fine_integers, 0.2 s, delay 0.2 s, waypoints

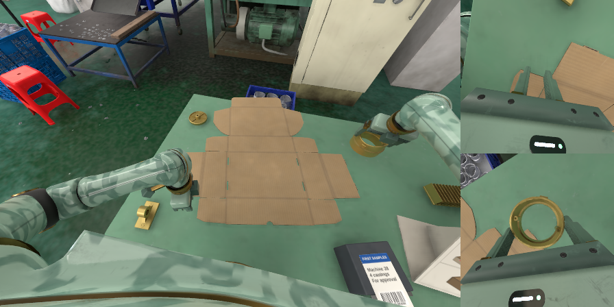R 627 -409 128, 40 -11 -91, -28 -96 -1, 97. L 295 186 45, -7 -3 -100, 96 28 -7, 28. Base. Head 11 54. Camera 123 14 608, 57 12 -81, 20 -98 0
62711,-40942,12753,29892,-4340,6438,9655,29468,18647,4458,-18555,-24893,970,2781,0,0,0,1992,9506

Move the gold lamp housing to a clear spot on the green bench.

64687,-42721,7120,29832,-4506,6505,8657,29474,18676,4509,-18380,-25043,926,2781,31,2,1,1985,9503
